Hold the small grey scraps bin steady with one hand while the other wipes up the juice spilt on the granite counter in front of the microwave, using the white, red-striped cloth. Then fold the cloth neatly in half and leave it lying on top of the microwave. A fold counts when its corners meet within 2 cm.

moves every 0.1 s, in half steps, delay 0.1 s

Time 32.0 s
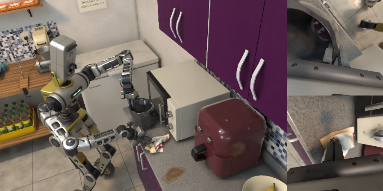C536 R485784524569567527562426525002e382742483 L459760579505600497418506557015e453703653

R449514513499496506500
R459512508
R472508505
R486498501
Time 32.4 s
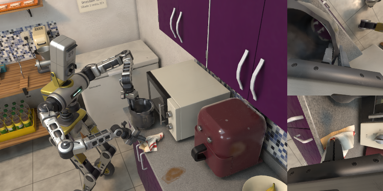C536 R477784527568568528562427527002e376742478 L459760579505600497418506557015e453703653

R498482496
R505460493
R510442485500502500500
R515434470500508498500
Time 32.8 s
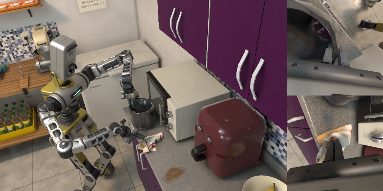C536 R476779526567569528564428527002e376740477 L459760579505600497418506557015e453703653

R521428453502514496500
R526420441503516494500
R529418433501518494500
R528424427501520494500
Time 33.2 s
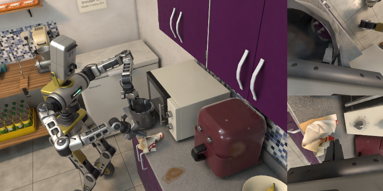C536 R481763516571567522564425519002e376734476 L459760579504600497418506557015e453703653

R530436420501522492500
R531452410501522492500
R532464404501522490500
R532472402501522490500
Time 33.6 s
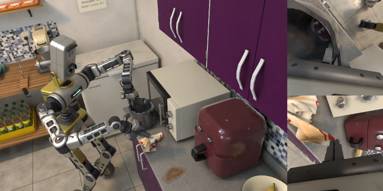C536 R488750498577562511562422509002e376729475 L459760579505600497418506557015e453703653

R529478410501520492500
R521484431499516494500
R513490456499510494500
R506496481
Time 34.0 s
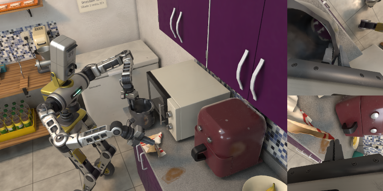C536 R493746481581558501558419501002e377727476 L459760579505600497418506557015e453703653

R502500496
hold
hold
hold
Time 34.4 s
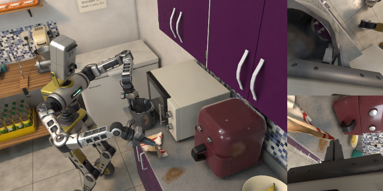C536 R493746479582557500557418500002e377727476 L459760579505600497418506557015e453703653

hold
hold
hold
hold
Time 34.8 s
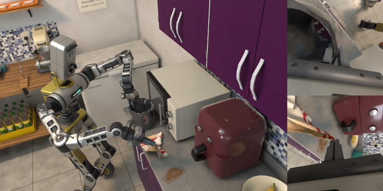C536 R493746479582557500557418500002e377727476 L459760579505600497418506557015e453703653

L500500500500500500540
hold
hold
hold
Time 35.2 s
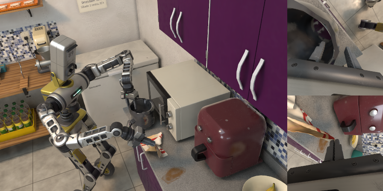C536 R493746479582557500557418500002e377727476 L459760579505600497418506557055e453703653

hold
hold
hold
L500482500
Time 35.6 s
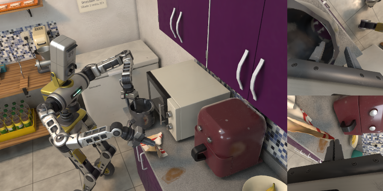C536 R493746479582557500557418500002e377727476 L459760579505600497418506557055e453703653

L500460500
L497442494
L496436484500496496500
L493446454495488490500
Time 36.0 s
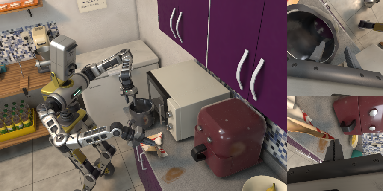C536 R493746479582557500557418500002e377727476 L459751578505600496418506557055e452700652

L490464421490482483500
L487480401488476477500e493464418
L487490395487474473500
L494510402487474469500
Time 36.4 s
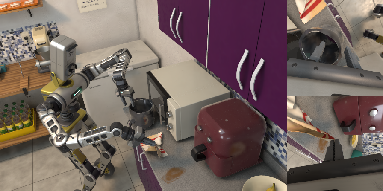C536 R494746479582557500557418500002e377727476 L456743561519598492412521543055e451693640

L504532409488472467500
L513554418488472465500
L518570424490472463500
L521578433490472463500
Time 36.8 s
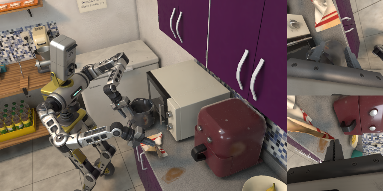C536 R493746479582557500557418500002e377727476 L458751542544589491414545523055e447691620

L522578439490474465500
L519572456493480471500
L517566470496484478500
L516564484498488484500
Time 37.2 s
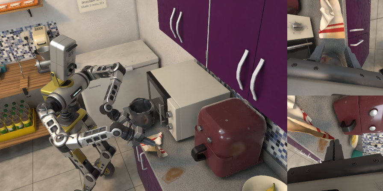C536 R493746479582557500557418500002e377727476 L462767531565576496424565505055e442699600

L517564490499492488500
L517566494499492490500
L515566494499492490500
L512558495501494492500e494558481
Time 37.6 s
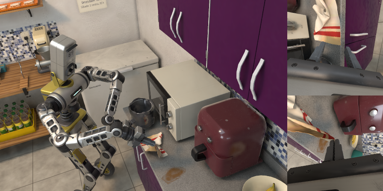C536 R493746479582557500557418500002e377727476 L465781529572570500430572499055e439708592

L510548497501496494500e499558490
L506538499e502548496
L502528500500498498500e502534500
L498518500e500522502
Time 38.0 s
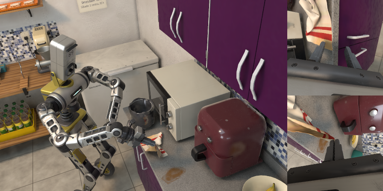C536 R494746479582557500557418500002e377727476 L467791528574567503433574498055e438720589

L494512497
L489504495
L483502494
L483500494
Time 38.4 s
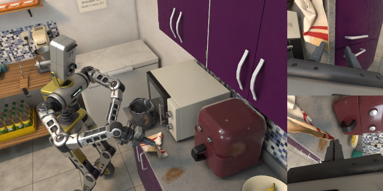C536 R493746479582557500557418500002e377727476 L466792527575566503434575497055e438723589

L487494495
L498488496
L508480497
L516478498
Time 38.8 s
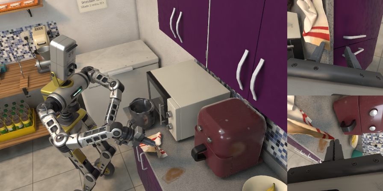C536 R493746479582557500557418500002e377727476 L464791526574567503433574498055e437723588

L516478500
L512486501
hold
hold
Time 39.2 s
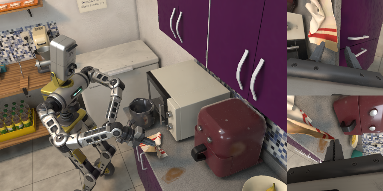C536 R493746479582557500557418500002e377727476 L467787526574567503433574498055e438720589

hold
L504502500
L508502501
L506502501
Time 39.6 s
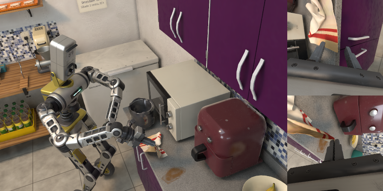C536 R493746479582557500557418500002e377727476 L467787526574567503433575498055e438720589

hold
hold
L500500500500500500460
L500500500500500500460
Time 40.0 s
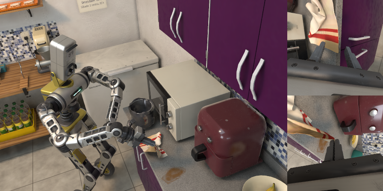C536 R493746479582557500557418500002e377727476 L468787526574567503433575498055e438720589

L500500500500500500460
L500500500500500500481
hold
hold
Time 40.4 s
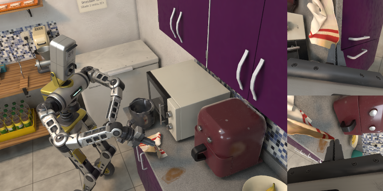C536 R493745479582557500557418500002e377727476 L468787526575566503434575497002e438720589

hold
hold
hold
hold
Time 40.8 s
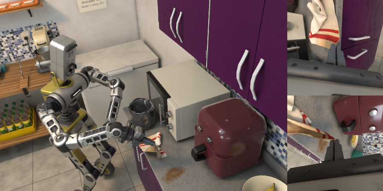C536 R493746479582557500557418500002e377727476 L468787526575567503434575497002e438720589

R500496484500502500500 L502488500500502500500
R499492470500504500500 L500470498500504500500
R496486458500504498500 L498450496500506500500
R495480454500506496500 L498438496500506500500
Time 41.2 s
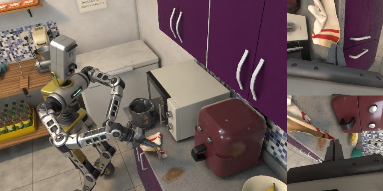C536 R493745475582557499557418499002e377727476 L468783526575567502433575499002e439718590

R494470460500506496500 L502424500500506498500
R493462469500506496500 L505414506500508496500
R491456473500506496500 L507404507500510496500
R491452475500506496500 L511398509499512494500
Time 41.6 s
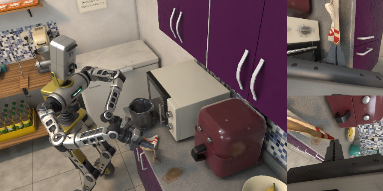C536 R492738467584555495555416497002e376725475 L468766526576565497435576502002e440708594

R491450477500506496500 L511396509499512494500
R491448477500506496500 L511396507499512494500
R491448477500506496500 L509394507499510494500
R491448477500506496500 L511394509499510494500
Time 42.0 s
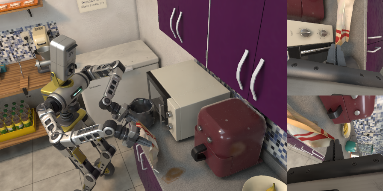C536 R490727462585552492552415495002e375721474 L470743528578562490438578507002e442696602

R490446481500506496500 L511396511501512494500
R489438489500504496500 L510398515499510492500
R486430501500502496500 L510398521499510492500
R485422514500502496500 L511398527499508492500
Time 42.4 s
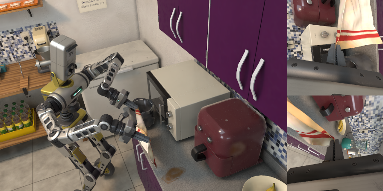C536 R488714459586550489549413494002e374716474 L472721531580558483443581512002e440685610

R484414524500502496500 L511400531497508490500
R483410528500500496500 L512400533497508490500
R481408530500500496500 L512400535497508490500
R481408530500500496500 L512400535497508490500
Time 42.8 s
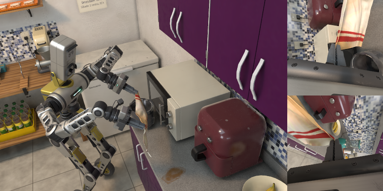C536 R484696464587547488547412493002e374708475 L475699537582553477449585514002e439677620

R481408532500500496500 L512402535497508488500
R482412534500500496500 L512406539497508490500
R483424546500498496500 L515418547497506490500e489478551
R482436556500498496500 L518432558497506490500
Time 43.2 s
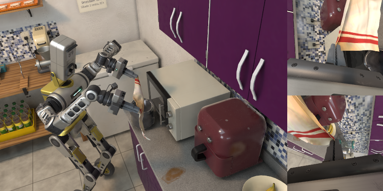C536 R480677471589545488544411494002e375698479 L477679546584546471456589514002e437672630

R484454574500498496500 L522450572497506488500
R483468588500496496500 L527466584497504490500
R484478598500494496500 L530476589497502490500
R481484601500494496500 L530482593497502490500
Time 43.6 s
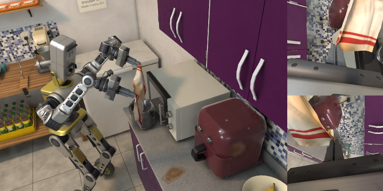C536 R476668488590542490542409495002e374693481 L482669562586539467464592514002e437672645

R481484603500494496500 L530486595497504490500
R483484604500494498500 L531486597495504490500
R483484604500494498500 L530484595495502490500
R483486600500496496500 L530484593497502490500e484538576
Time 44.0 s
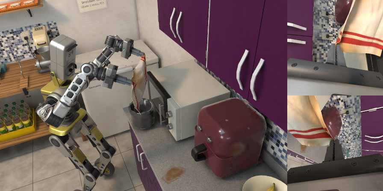C536 R472664510591540493540408497002e375690483 L488665582588531464471595512002e437679665

R484488590502496496500 L525486582497502492500
R486488578500496498500 L522488570497502492500
R490490557500496498500 L518492552497502494500
R494494539 L512494537500502496500
